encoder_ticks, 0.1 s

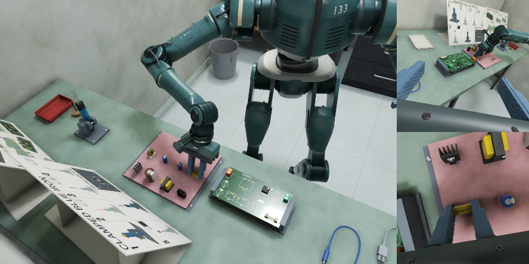R joints 55 58 -65 108 -127 83 68, 488 -305 812, 31 -13 -94, -35 -94 1, 25. L joints 18 28 20 118 -82 91 -30, 424 218 1039, 37 -90 -24, -91 -40 10, 110. Torso joints 337. Base. Camera 970 -136 1562, -64 -19 -74, -20 98 -8
2669,2704,1309,3277,598,2995,2819,25,2257,2364,2280,3396,1116,3080,1710,110,337,0,0,2048

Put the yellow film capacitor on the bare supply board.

2671,2705,1310,3279,600,2998,2819,0,2257,2364,2280,3396,1116,3080,1710,110,337,0,0,2048
